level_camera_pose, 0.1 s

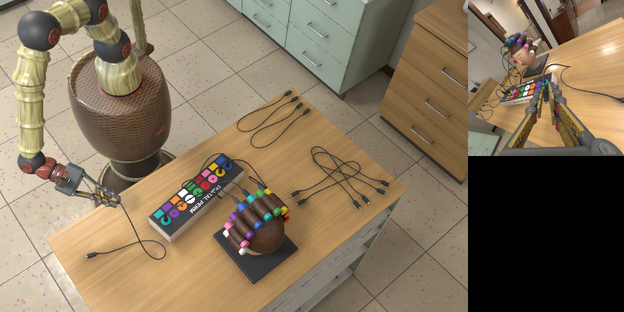R -358 1432 779, 87 43 -25, -46 52 -72, 12. Base. Camera 2437, 2 83 56, 100 -2 0
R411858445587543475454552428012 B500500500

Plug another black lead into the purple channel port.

R424858451587520456451542423000
